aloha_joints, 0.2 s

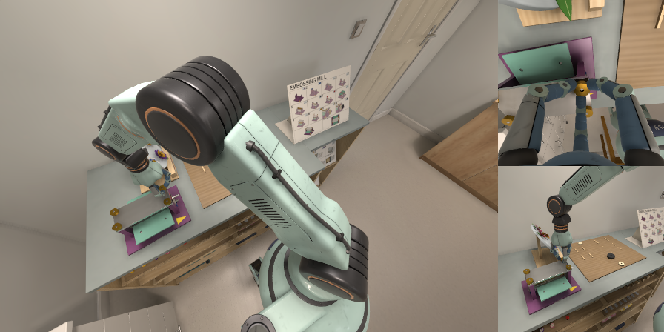R joints -37 36 87 -4 53 164, 446 333 126, 0 0 -100, -58 -82 0, 19, tips 0 -17 146, 16 10 146, -15 9 146. Torso joints 309. Base. Camera 33 177 690, 50 -27 -82, -47 -88 0
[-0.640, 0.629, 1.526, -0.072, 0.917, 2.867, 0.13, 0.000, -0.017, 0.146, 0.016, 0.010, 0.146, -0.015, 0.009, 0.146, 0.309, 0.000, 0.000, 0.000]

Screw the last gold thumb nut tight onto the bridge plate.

[-0.640, 0.628, 1.526, -0.073, 0.919, 2.904, 0.03, 0.001, -0.006, 0.141, -0.002, 0.000, 0.135, 0.002, 0.001, 0.137, 0.309, 0.000, 0.000, 0.000]
